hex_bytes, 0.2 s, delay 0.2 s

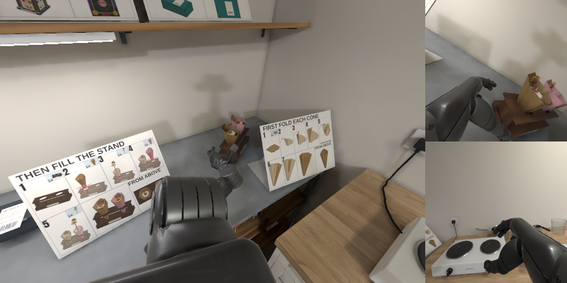R 462 242 -316, 15 58 80, 90 -41 13, 63, tips 15 8 125, 24 85 125, 6 85 125, -10 41 66, -22 39 60. L 53 522 612, 39 41 83, 90 1 -43, 96, tips 15 13 123, 24 -106 124, 6 -106 125, -10 -40 66, -21 -39 60. Base. Head 75 36. Camera 615, 0 59 81, 100 0 0

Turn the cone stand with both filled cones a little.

80080080080080080059A8008008008008008008008008008008008008008008007D6803833800800800000800800800800800800800800800800800800800800800800800800800800
